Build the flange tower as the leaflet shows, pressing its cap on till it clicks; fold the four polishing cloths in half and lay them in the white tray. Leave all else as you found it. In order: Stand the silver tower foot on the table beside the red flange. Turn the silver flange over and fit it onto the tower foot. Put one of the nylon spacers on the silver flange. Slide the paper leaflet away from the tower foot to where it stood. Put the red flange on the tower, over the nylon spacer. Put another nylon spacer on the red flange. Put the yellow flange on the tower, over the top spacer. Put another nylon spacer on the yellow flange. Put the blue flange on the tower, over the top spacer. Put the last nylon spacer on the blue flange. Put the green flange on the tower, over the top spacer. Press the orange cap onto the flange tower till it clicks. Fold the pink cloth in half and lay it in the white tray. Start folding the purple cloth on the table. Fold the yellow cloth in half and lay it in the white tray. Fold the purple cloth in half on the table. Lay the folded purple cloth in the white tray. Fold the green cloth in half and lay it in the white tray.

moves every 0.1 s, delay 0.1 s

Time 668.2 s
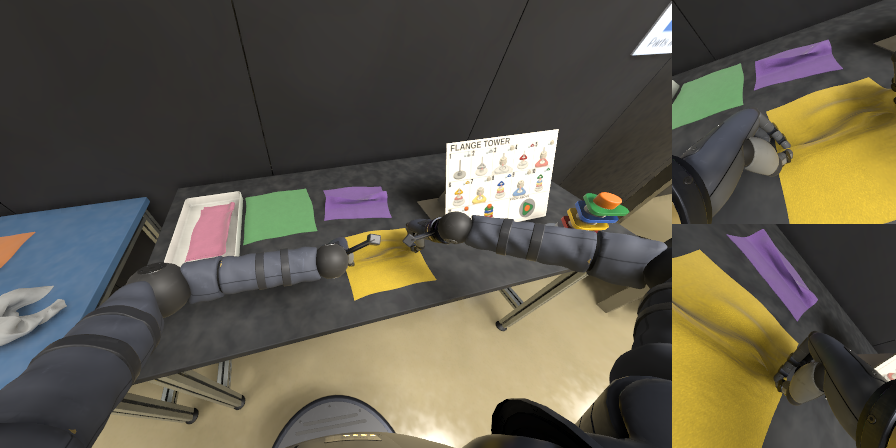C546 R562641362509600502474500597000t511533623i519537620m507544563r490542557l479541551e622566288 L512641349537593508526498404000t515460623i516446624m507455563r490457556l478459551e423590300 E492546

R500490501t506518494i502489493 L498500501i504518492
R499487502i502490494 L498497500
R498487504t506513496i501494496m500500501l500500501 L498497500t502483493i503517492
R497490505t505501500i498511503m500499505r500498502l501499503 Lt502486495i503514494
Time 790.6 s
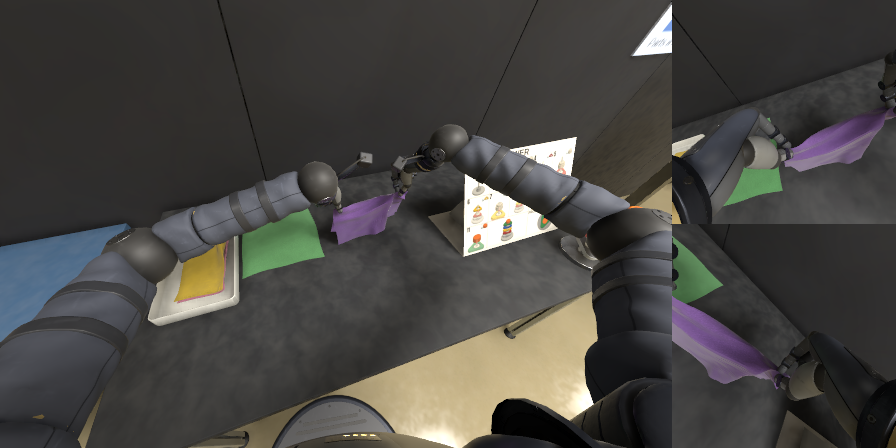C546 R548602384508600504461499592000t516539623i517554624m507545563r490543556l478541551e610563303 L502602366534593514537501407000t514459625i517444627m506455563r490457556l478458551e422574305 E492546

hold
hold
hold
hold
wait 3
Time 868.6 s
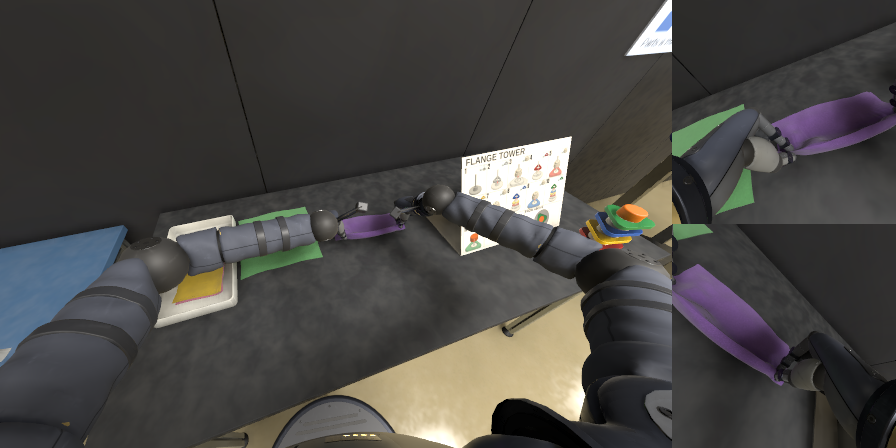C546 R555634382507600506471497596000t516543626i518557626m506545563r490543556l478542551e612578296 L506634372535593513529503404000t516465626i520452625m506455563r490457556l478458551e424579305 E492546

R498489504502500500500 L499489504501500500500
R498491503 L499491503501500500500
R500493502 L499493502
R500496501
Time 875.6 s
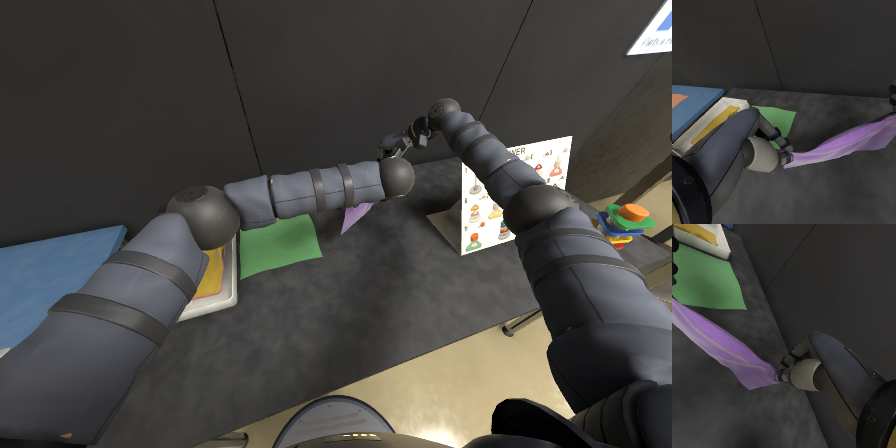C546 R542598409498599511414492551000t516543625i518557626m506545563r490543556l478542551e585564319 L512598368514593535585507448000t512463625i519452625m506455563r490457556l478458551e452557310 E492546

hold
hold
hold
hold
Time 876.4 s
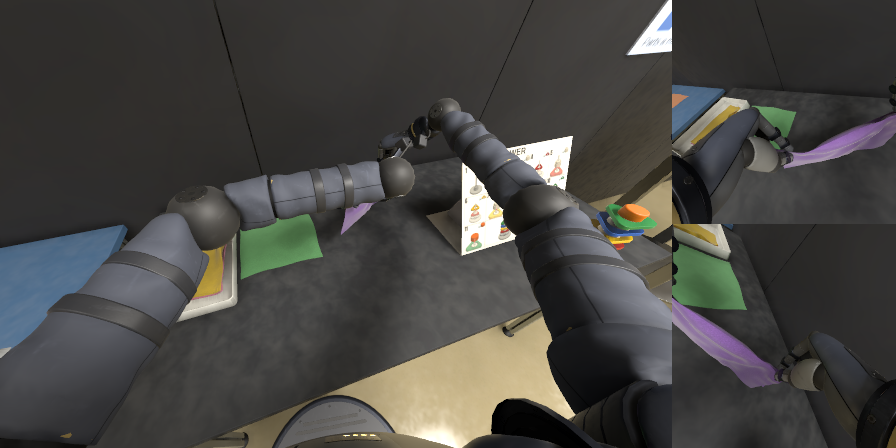C546 R542598409498599511414492551000t516543625i518557626m506545563r490543556l478542551e585564318 L512598368514593535585507448000t512463625i519452625m506455563r490457556l478458551e452557311 E492546

L498500500 B500500532
R497499500 B500500542
R497499500 B500500550
B500500558
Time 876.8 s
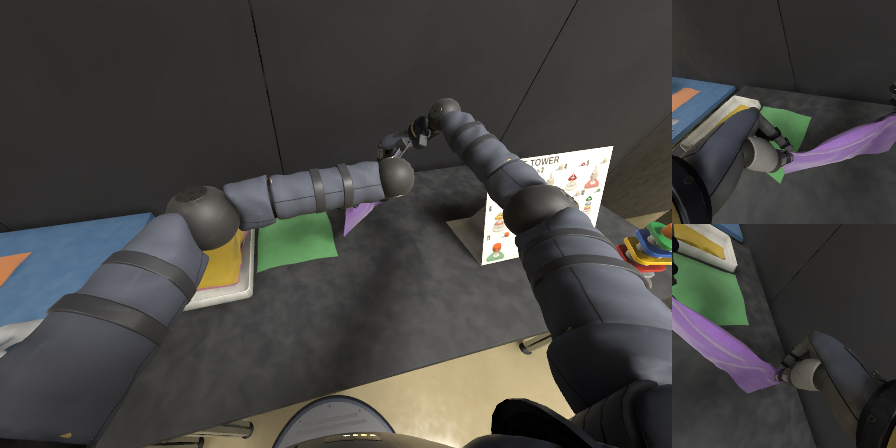C546 R541598409498599511414492551000t516543625i518557626m506545563r490543556l478542551e587564317 L512598368513593535585507448000t512463625i519452625m506455563r490457556l478458551e453557311 E492546

R499500500 B500500565
L498500500 B500500571
R498500500 B500500575
B500500578
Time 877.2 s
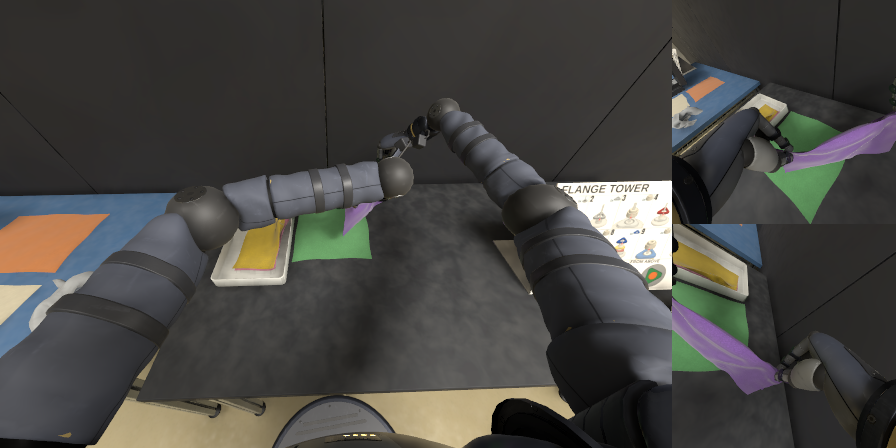C546 R541598409498599511414492551000t516543625i518557626m506545563r490543556l478542551e587564316 L511598368513593535585507448000t512463625i519452625m506455563r490457556l478458551e454557312 E492546

R499499499 L500499499 B500500579
B500500579
L500499499 B500500577
B500500575
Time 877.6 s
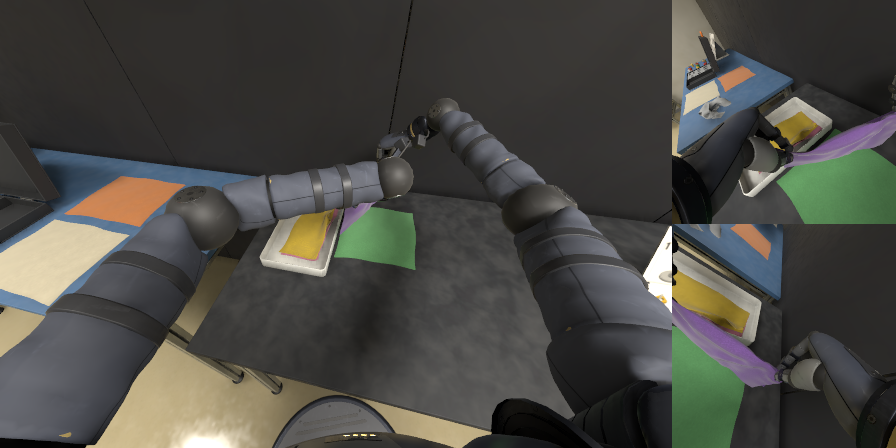C546 R541598409498599511414493551000t516543625i518557626m506545563r490543556l478542551e588564316 L512598368514593535585507448000t512463625i519452625m506455563r490457556l478458551e454557312 E492546

B500500570
B500500564
B500500557
B500500549
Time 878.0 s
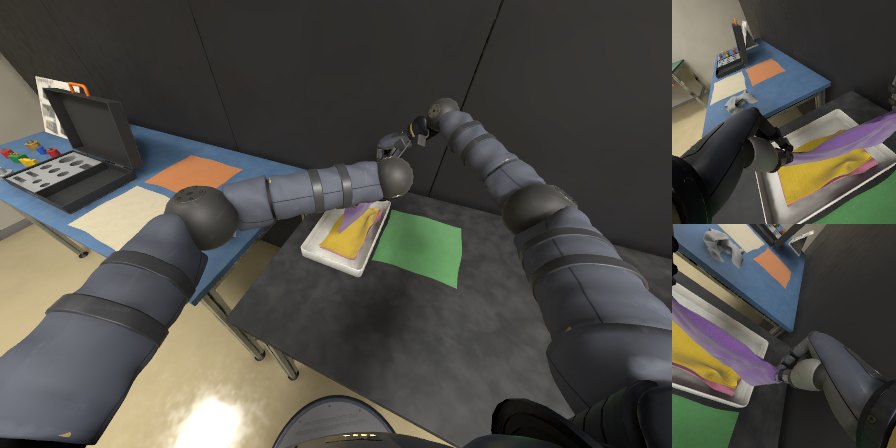C546 R541598409498599511414493551000t516543625i518557626m506545563r490543556l478542551e587564317 L512598368514593535585507448000t512463625i519452625m506455563r490457556l478458551e453557311 E492546

R502500499 L502500499 B500500540
B500500530
R502500500 B500500519
R502499500 B500500509
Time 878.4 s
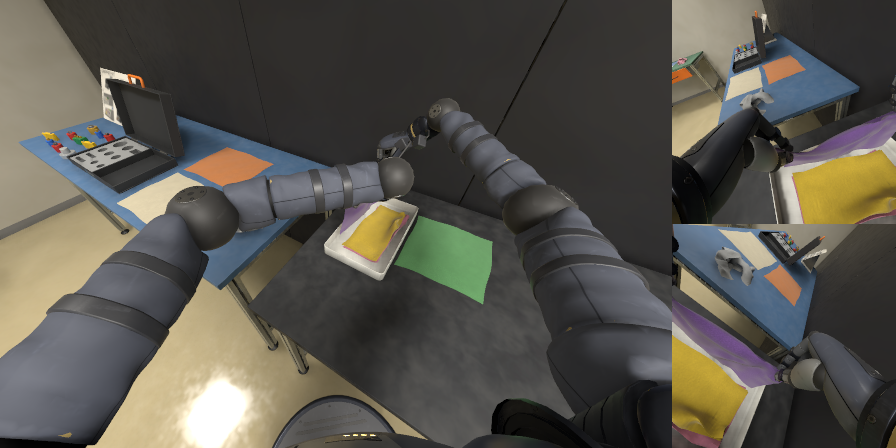C546 R541598409498599511414493551000t515543625i518557626m506545563r490543556l478542551e586564318 L512598368514593535585507448000t512463625i519452625m506455563r490457556l478458551e452557311 E492546

R502499499 L502499500
hold
hold
hold
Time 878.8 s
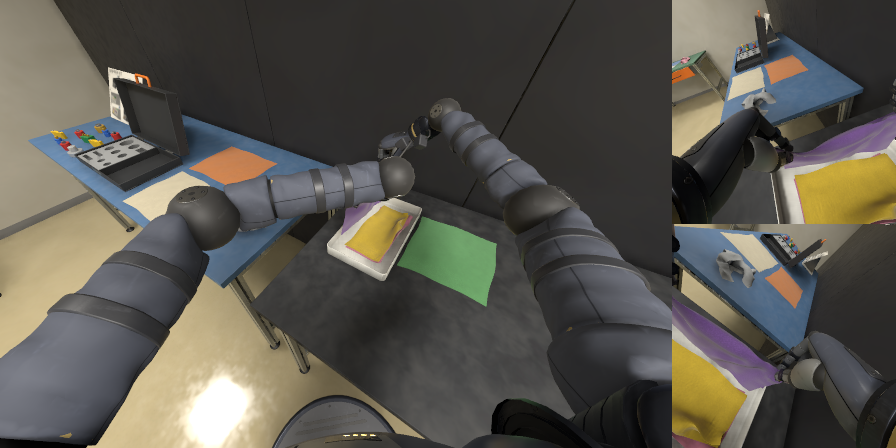C546 R542598409498599511415492551000t515543625i518557626m506545563r490543556l478542551e585564319 L512598368514593535585507448000t512463625i519452625m506455563r490457556l478458551e452557310 E492546

hold
hold
hold
hold
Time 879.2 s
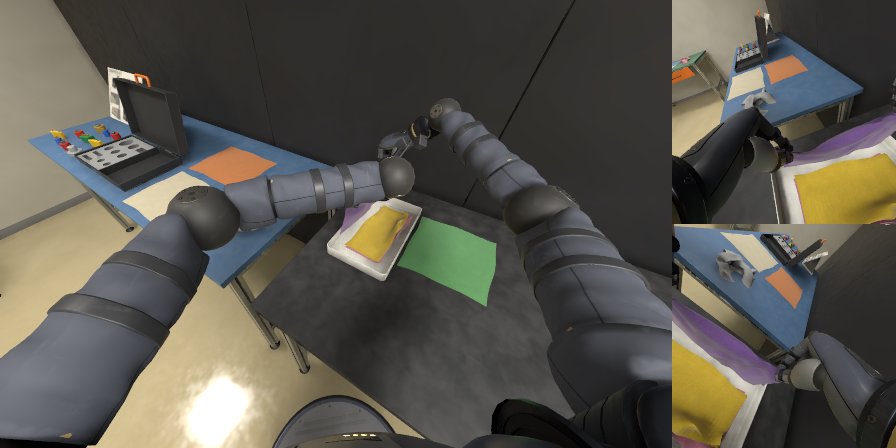C546 R542598409498599511414492551000t515543625i518557626m506545563r490543556l478542551e585564319 L512598368514593535585507448000t512463625i519452625m506455563r490457556l478458551e452557310 E492546

hold
hold
hold
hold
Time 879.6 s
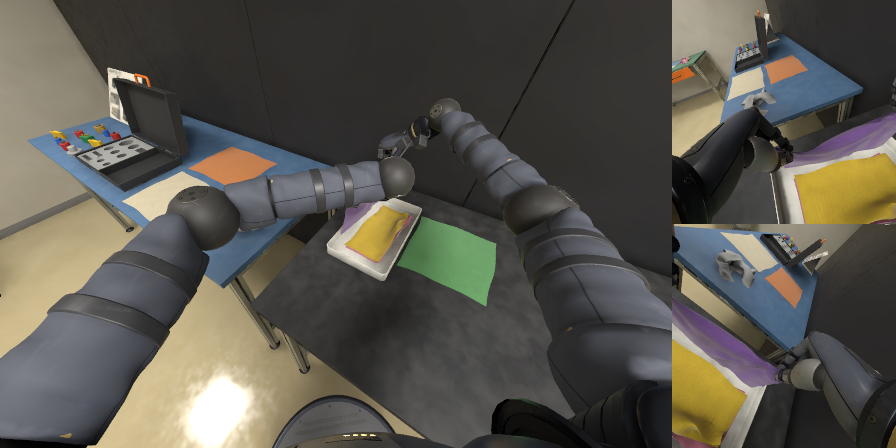C546 R542598409498599511414492551000t515543625i518557626m506545563r490543556l478542551e585564319 L512598368514593535585507448000t512463625i519452625m506455563r490457556l478458551e452557310 E492546

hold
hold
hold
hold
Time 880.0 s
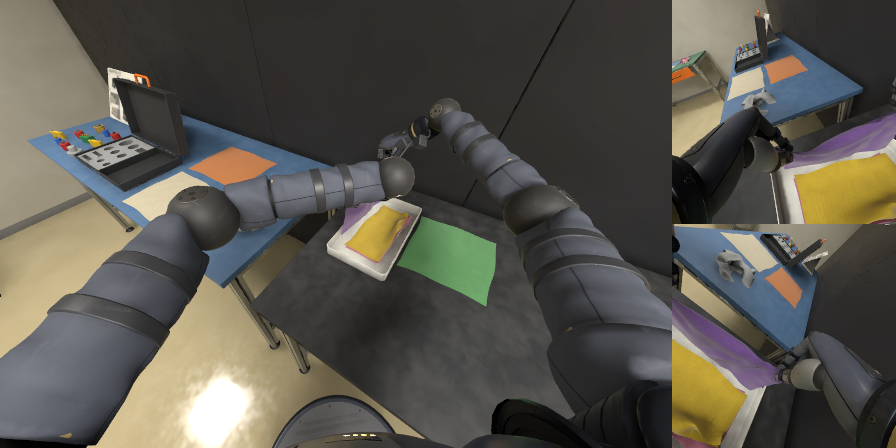C546 R542598409498599511414492551000t515543625i518557626m506545563r490543556l478542551e585564319 L512598368514593535585507448000t512463625i519452625m506455563r490457556l478458551e452557310 E492546

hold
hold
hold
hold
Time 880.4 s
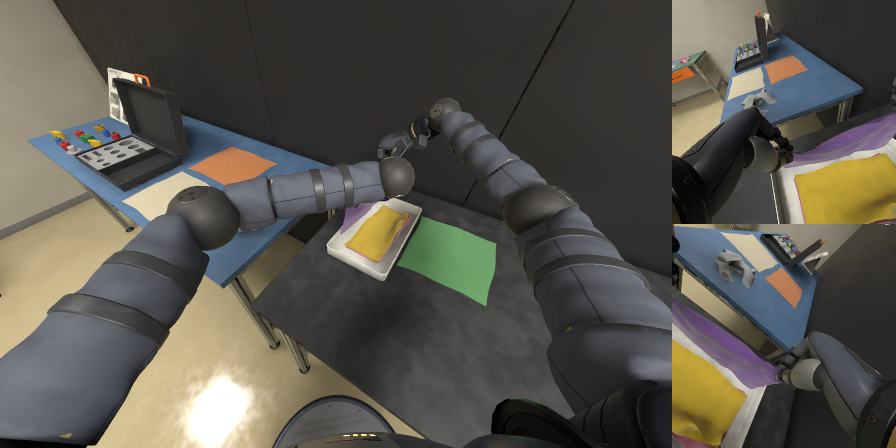C546 R542598409498599511414492551000t515543625i518557626m506545563r490543556l478542551e585564319 L512598368514593535585507448000t512463625i519452625m506455563r490457556l478458551e452557310 E492546

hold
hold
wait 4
R499502500 L499502500
R499504501 L499504501
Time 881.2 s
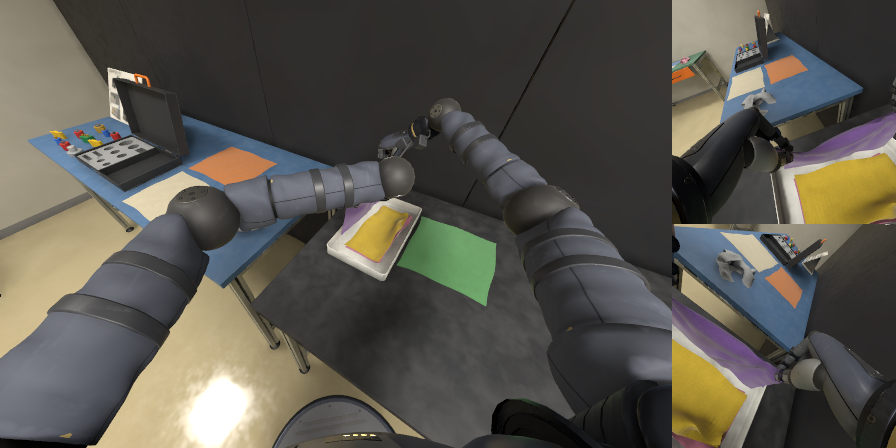C546 R542598409498599511414492551000t515543625i518557626m506545563r490543556l478542551e585564319 L512598368514593535585507448000t512463625i519452625m506455563r490457556l478458551e452557310 E492546

R497507503500499501500 L498507502500499501500
R496510504501499501500 L498510503501499501500
R495512505501499501500 L497512504501499501500
R495512505 L495512505
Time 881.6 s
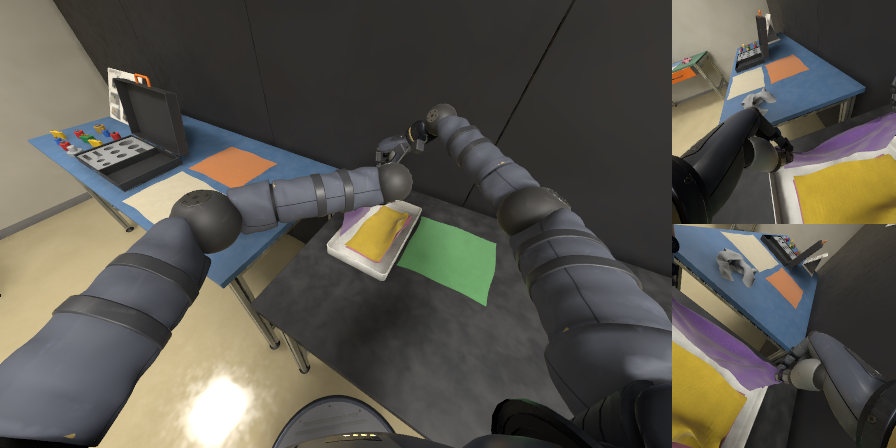C546 R540602410497599512414491550000t515543625i518557626m506545563r490543556l478542551e583565319 L511602369512592536586508449000t512463625i519452625m506455563r490457556l478458551e452559310 E492546

R494512505501500501500 L494512505501500501500
R494513505501500501500 L494512504501500501500
R495513503 L496513503
R498513501 L498513501
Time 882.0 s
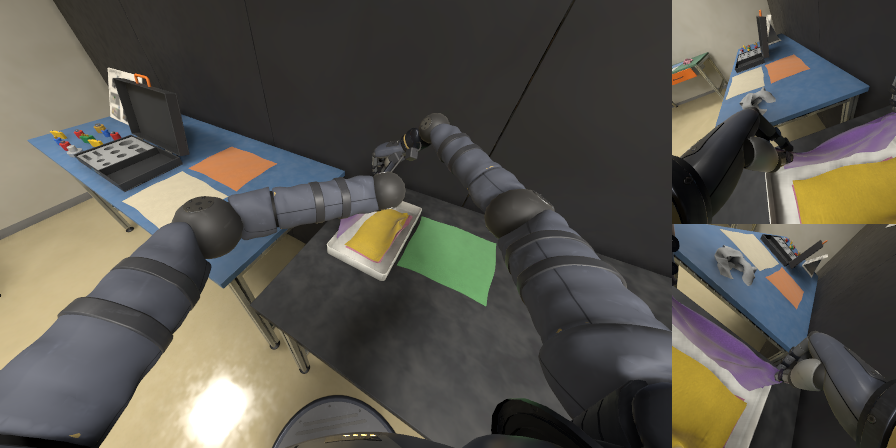C546 R538607413495599513414490550000t515543625i518557626m506545563r490543556l478542551e579567320 L509607371511592537586510449000t512463625i519452625m506455563r490457556l478458551e452562310 E492546

R503513499 L502513498
R506511496 L505511496500501500500
R508510494500500499500 L508510495500502499500
R510509493499500499500 L510509493
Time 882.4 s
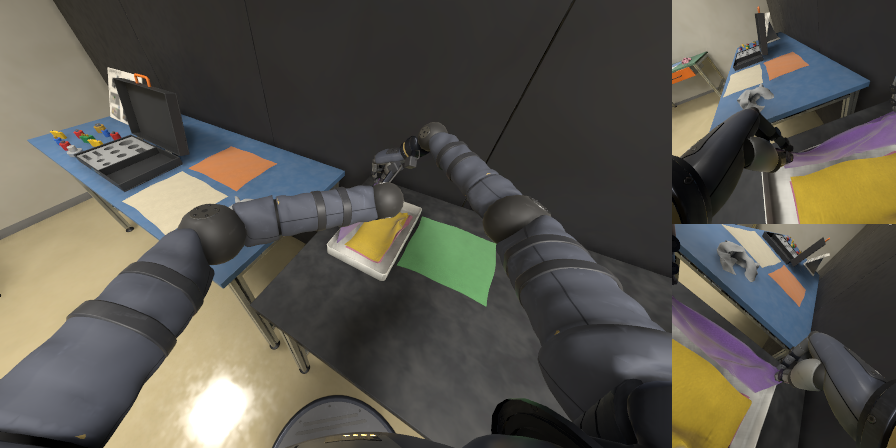C546 R539613412496599513414490550000t515543625i518557626m506545563r490543556l478542551e579570319 L510613370511592537585510449000t512463625i519452625m506455563r490457556l478458551e452565309 E492546

R510509493499500499500 L510509493499502498500e504503499
R510509493499500499500 L510510493e505502499
R510509493499500498500 L509509493499502498500
R510509493499500498500 L510509493499502498500
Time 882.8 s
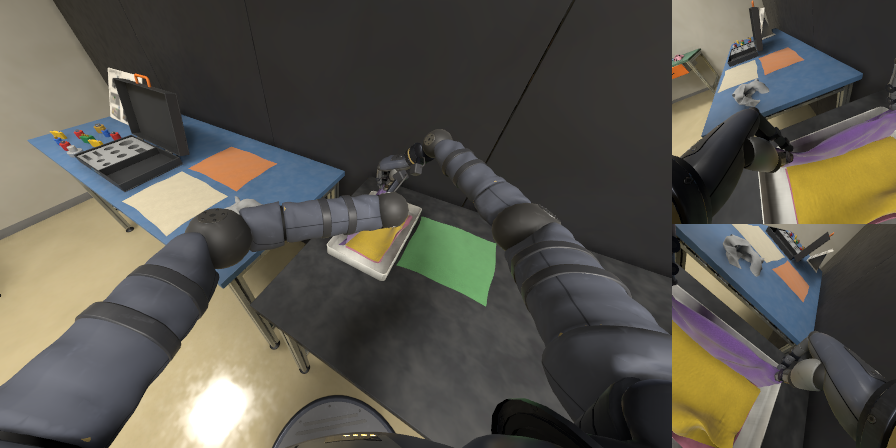C546 R544617409498599511414492550000t515543625i518557626m506545563r490543556l478542551e584572317 L515617367514592535584508446000t512463625i519452625m506455563r490457556l478458551e454567309 E492546

R510508493499500498500 L509509494499502498500
R509509493498500498500 L509509493499503498500
R510510493498501498500 L510509493499503498500
R510509493498500498500 L510509493498502498500
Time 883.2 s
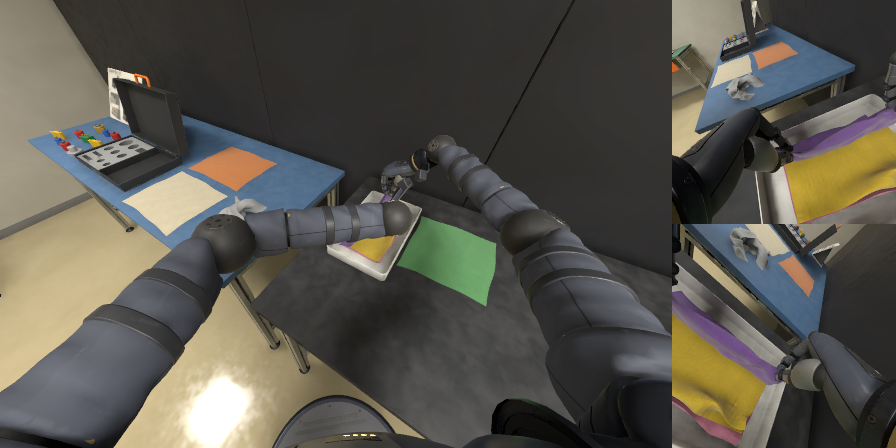C546 R548621406501600509414496550000t515543625i518557626m506545563r490543556l478542551e587574315 L519621365518592533582504443000t512463625i519452625m506455563r490457556l478458551e455569308 E492546

R510509493499500498500 L510509493498502498500e504510497
R511509493499500498500 L509509494499502498500e503514496
R510509493499500498500 L509510494499502498500e503513496
R509508493499500498500 L509509494499502498500
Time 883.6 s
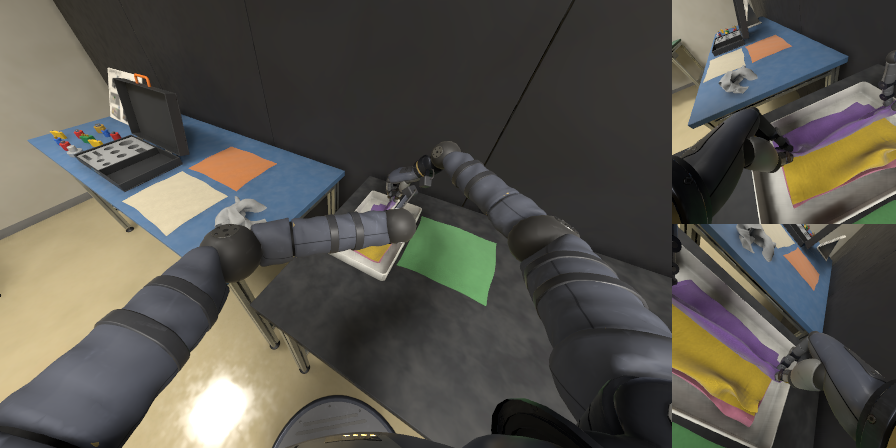C546 R553625402504600507414499551000t515543625i518557626m506545563r490543556l478542551e591576313 L523625362522593530580500441000t512463625i519452625m506455563r490457556l478458551e457574307 E492546

R510509493498501498500 L510509494499502498500
R510509493498501498500 L510509494499503498500
R510509494499500498500e507499496 L510509493499503498500
R511509494499500498500 L509509493499502498500
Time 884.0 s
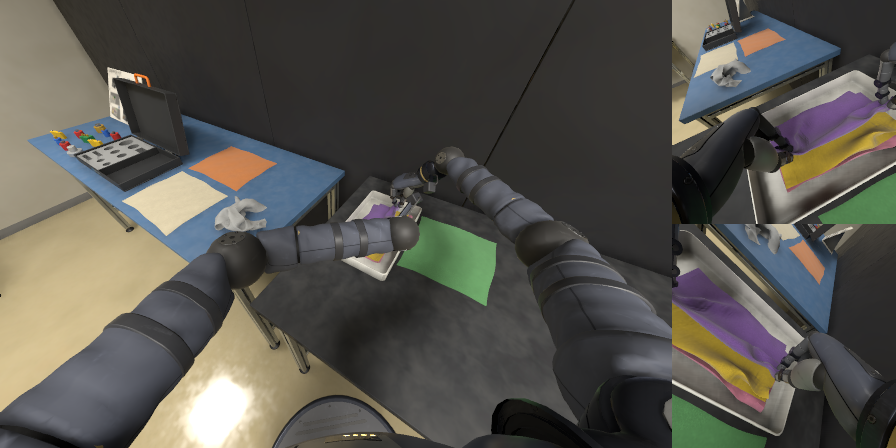C546 R557629399507600505414503551000t515543625i518557626m506545563r490543556l478542551e594577311 L528629359526592528578497438000t512463625i519452625m506455563r490457556l478458551e459577306 E492546

R509508494 L508508494499502498500
R507507494499500499500 L507507495499502498500
R506505496499500499500 L506506496499501499500
R504504497 L504504498499501499500
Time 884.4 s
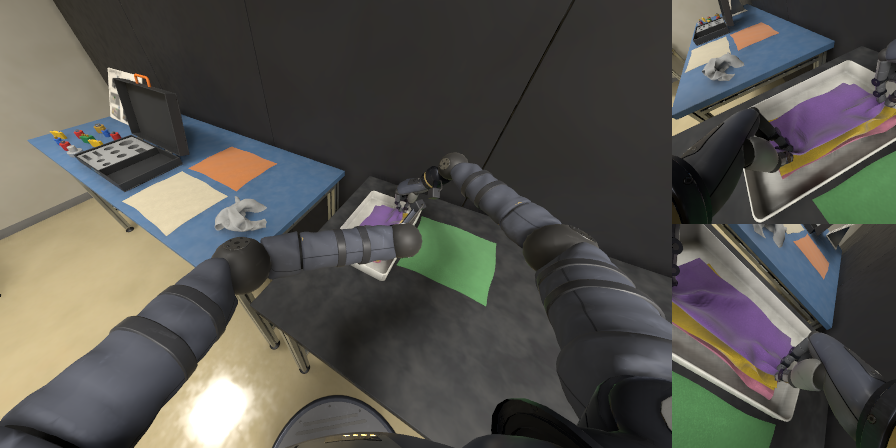C546 R561632397509600504414505551000t515544625i518557626m506545563r490543556l478542551e597578309 L531633356529592526576494436000t512463625i519452625m506455563r490457556l478458551e460579305 E492546

R502502499500500499500 L502501499
hold
hold
hold
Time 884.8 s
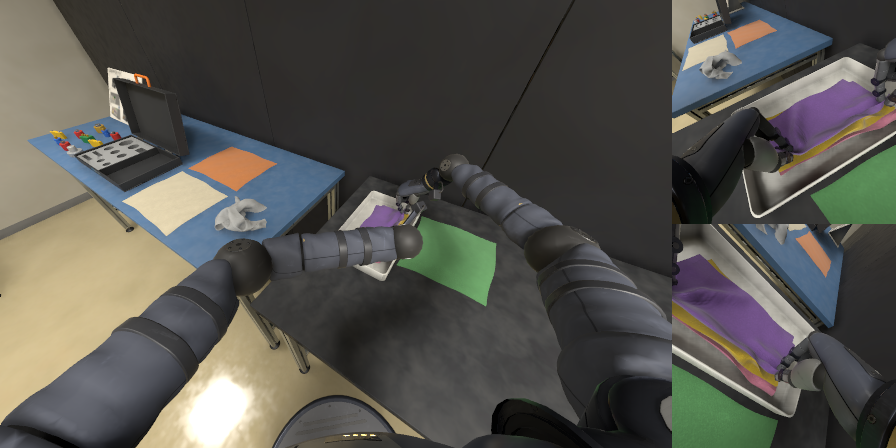C546 R562633397510599504414506551000t515544625i518557626m506545563r490543556l478542551e597578309 L532633356530592525576493435000t512463625i519452625m506455563r490457556l478458551e461580304 E492546

L500500500
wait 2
R499500499
hold
R500500500
hold
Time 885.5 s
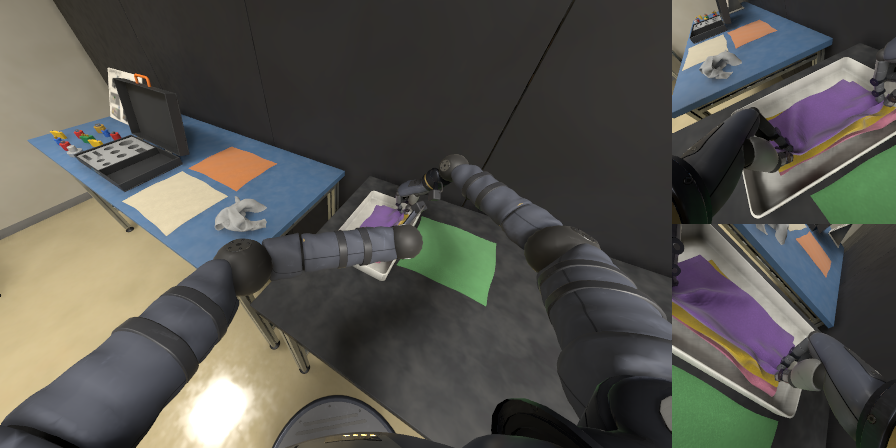C546 R562633396510599504414507551000t515544625i518557626m506545563r490543556l478542551e597578308 L532633356530592525576493435000t512463625i519452625m506455563r490457556l478458551e461580304 E492546

hold
R501499499503500506500 L500500499
R503499498506500511500
R505499497507500513500 L501500499
R504499497508500513500 L502500499
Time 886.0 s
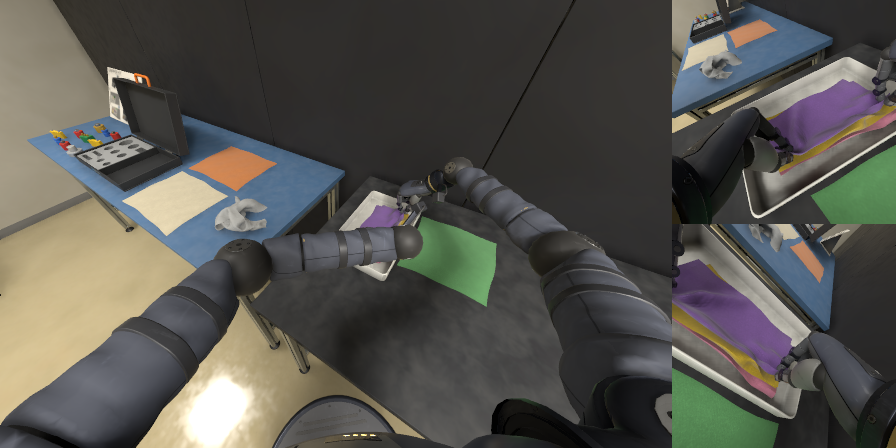C546 R562633396502600508414497551000t515544625i518557626m506545563r490543556l478542551e600580306 L532634356530592525576493435000t512463625i519452625m506455563r490457556l478458551e461580304 E492546

R504500497508500513500
R503500498507500512500t502525490
R503500499504500508500t501516494i501485494m500500502r500499502l500499501 L500499500t503491497i499505498m500500502r500501502l500501501
R501500499t501497498i499499498m500498504r500498506l500499502 Lt503502499i497492501m500501506r500502507l500501503
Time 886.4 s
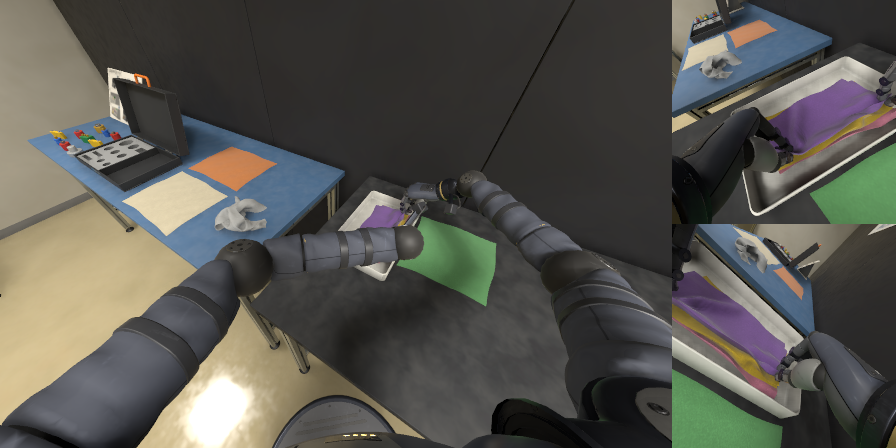C546 R563633396483597519417476550000t515544625i518557626m506545563r490543556l478542551e604585299 L533634356530592525576493435000t512463625i519452625m506455563r490457556l478458551e461580304 E492546

R500500499t500484499i498510499m500499509r500496507l501498507 L500500499499500499500t503509499i497479502m500503509r500502506l501502507
Rt501483499i498512500r500498507l501499505 L500500499t504510499i497479500m500501508
R500499499t500484499m500500506 Lm500500506r500500502
R501499499t500493500i499504501r500501503l500500502 Lt500504500i499495499m500500502r500500502l500500502
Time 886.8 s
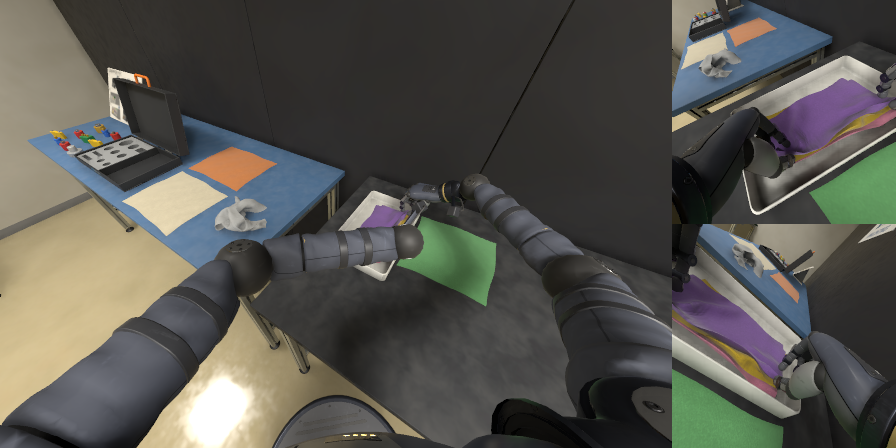C546 R563633395480596521417473549006t515532624i516563625m506543571r490540563l479540556e605586299 L533634355531592524576492435008t515470624i516437627m506458571r490459562l479461557e461580304 E492546

Rt500499500m500500502r500500502 L501500500499500499500m500500502r500500502l500500502
Ri500499500 Li500501500r500500502
R500500499l500500501 Lr500500502
R501499499 L500499499500500499500m500499500
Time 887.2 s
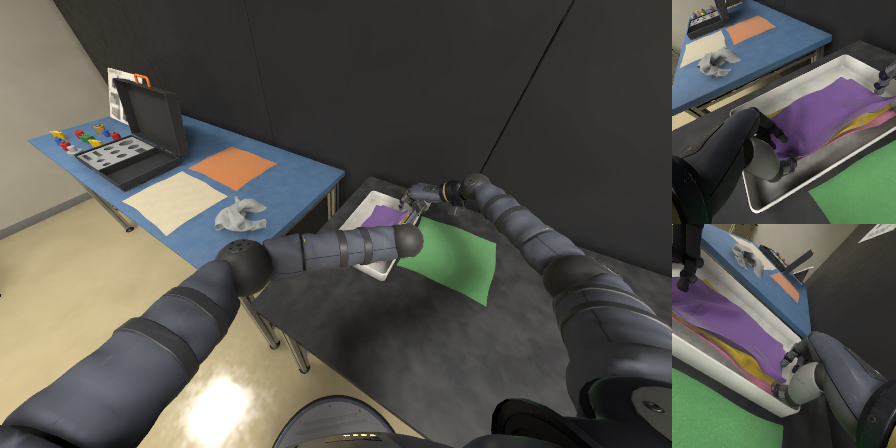C546 R564632395481596520417473549014t515526624i515568626m506543574r490540566l478540558e605586299 L533634355531592523576491435015t515474624i515432626m506457574r490459564l479461559e461580304 E492546

R501494499 L501495499
R502489499l501499501 L502490498
R502488498 L502488498
R502487498 L502488498
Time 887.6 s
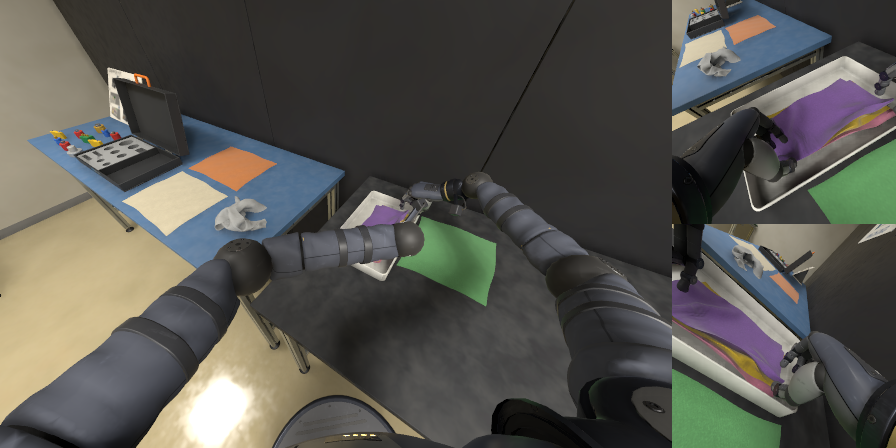C546 R564630395480596520417473549014t515526624i515567626m506543574r490540566l478540559e606585298 L534631355532592523576490435015t515474624i515432625m506456574r490459566l479461560e461579304 E492546

R500485500499500497500 L501484500
R498482501497500495500 L499481501
R497480502496500494500 L498480501e497488504
R497480502496500493500 L497479501e498486505
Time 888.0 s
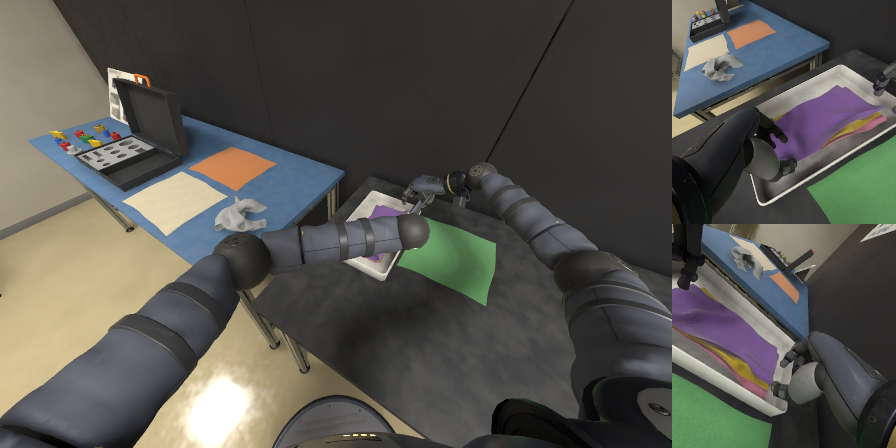C546 R564624395484597518417477550014t515526624i515567626m506543574r490540566l479539560e607582299 L534625355532592523576490435015t515474624i515432625m506456574r490459566l479461560e460577305 E492546

R497480501496500493500 L498479501
R498482501497500494500 L498480501
R498488501498500496500 L499488500
R499496500 L500496500
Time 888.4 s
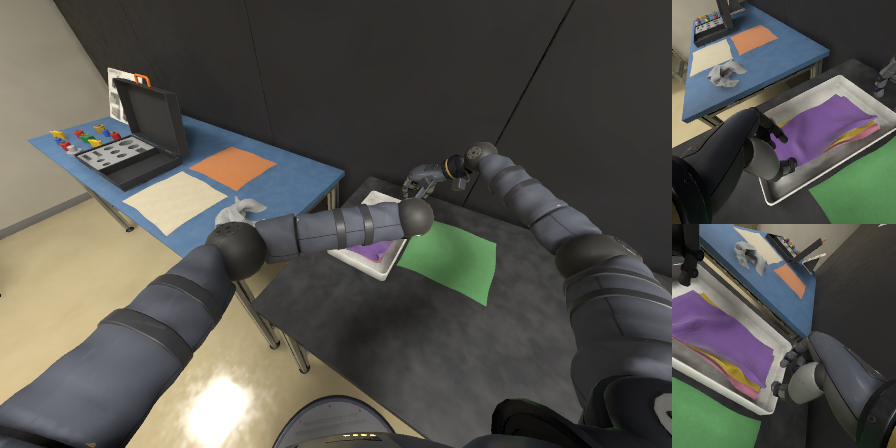C546 R564616395494599513415488551014t515526624i515567626m506543574r490540566l479539560e606576303 L533616355532592523576490435015t515474624i515432625m506456574r490459566l479461560e460572307 E492546

L500500500
hold
L499501500
L495506501500500501500
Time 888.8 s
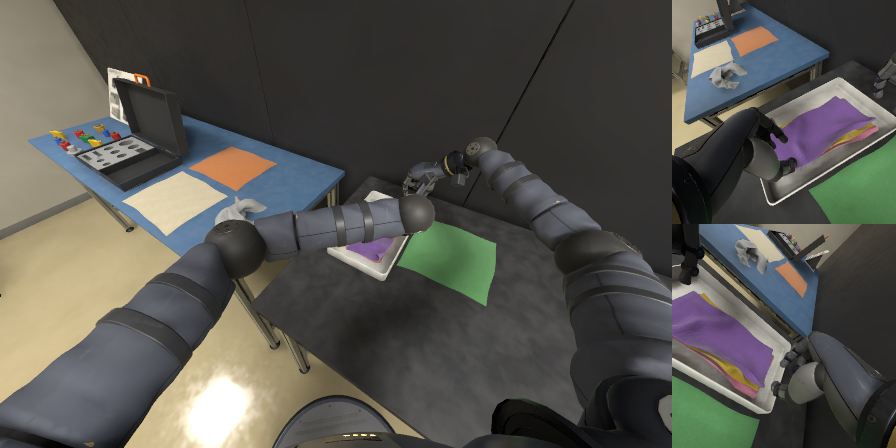C546 R564615395495599512415490551014t515526624i515567626m506543574r490540566l479539560e606575303 L533615355532592523576490435015t515474624i515432625m506456574r490459566l479461560e459571307 E492546

L490512502501500503500
L484517503503500504500
L481521504503501504500
L480524504503501504500
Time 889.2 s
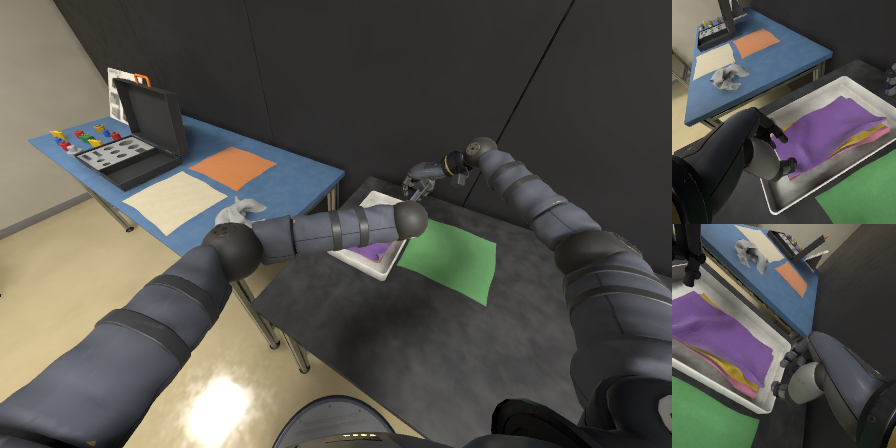C546 R564615395495599512415490551014t515526624i515567626m506543574r490540566l479539560e606575303 L529619356529592525576494435015t515474624i515432625m506456574r490459566l479461560e457573307 E492546

L481524504503501505500
L487522503503500504500
L494521501502500502500e499517494
L499520499501500501500e502518493
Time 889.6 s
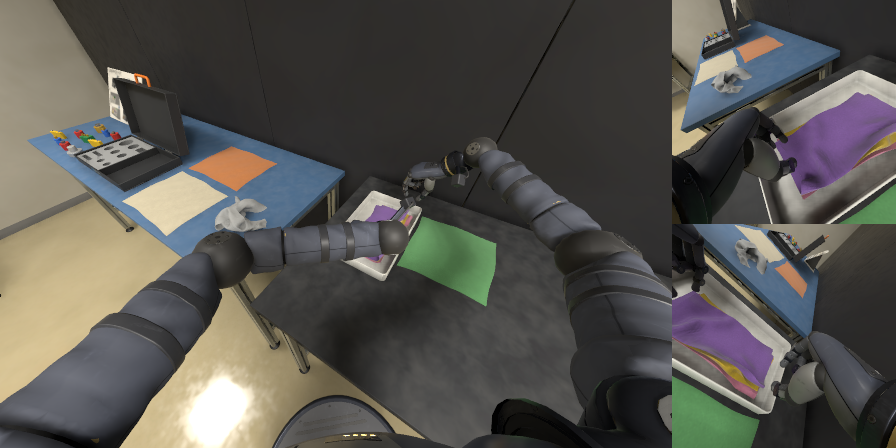C546 R564615395495599512415490551014t515526624i515567626m506543574r490540566l479539560e606575303 L522630358523593529575502434015t515474624i515432625m506456574r490459566l479461560e453578306 E492546

L502517498e505517493
L507510496e508515493
L511504493e510510494
L513501492
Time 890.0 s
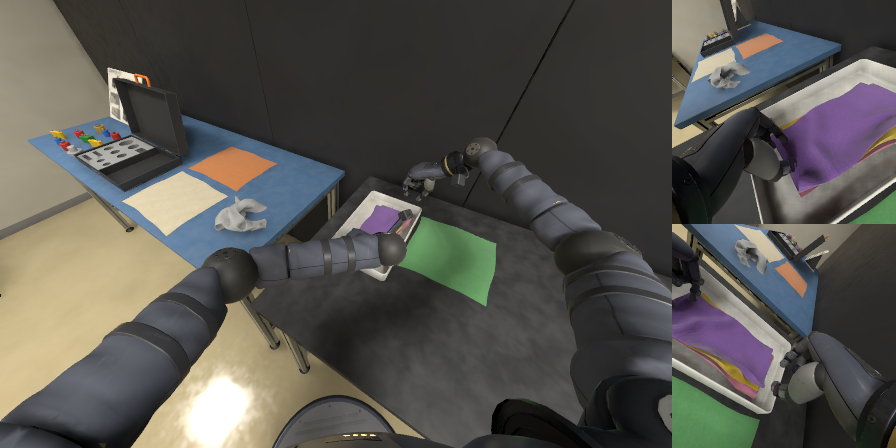C546 R564615395495599512415490551014t515526624i515567626m506543574r490540566l479539560e606575303 L522637357522593529575503434015t515474624i515432625m506456574r490459566l479461560e454586303 E492546

L514500492499500499500
L513500492
L512501493499500498500
L512501494499500498500
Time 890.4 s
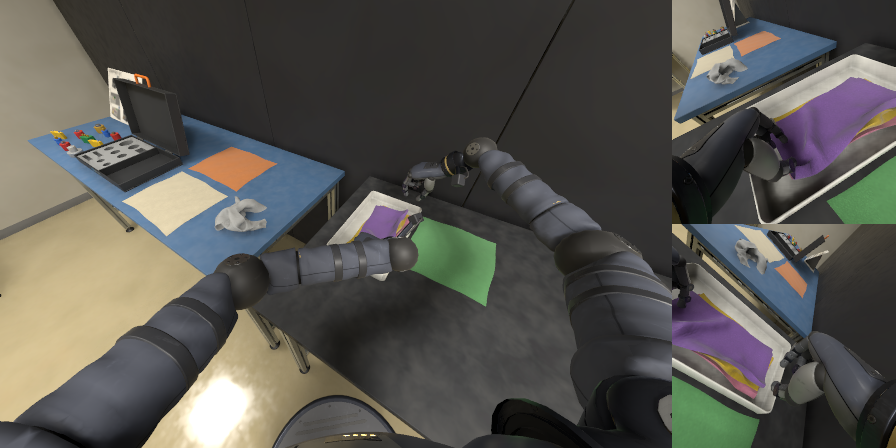C546 R564615395495599512415490551014t515526624i515567626m506543574r490540566l479539560e606575303 L528637354523593529575501434015t515474624i515432625m506456574r490459566l479461560e459587302 E492546

L510499495498500498500
L507490497498500498500
L503482500498500498500e500486507
L499476502498500498500e495483509
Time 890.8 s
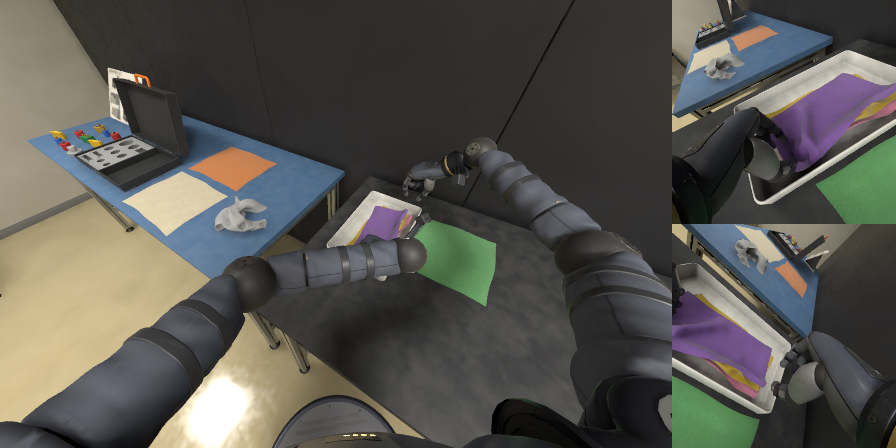C546 R564615395495599512415490551014t515526624i515567626m506543574r490540566l479539560e606575303 L533636352526593526575498434015t515474624i515432625m506456574r490459566l479461560e462587301 E492546

Re502497500 L496473503499500498500e493486507
L495471504499500498500e492483508
L494471505499500499500e492476510
L495477505e494479508
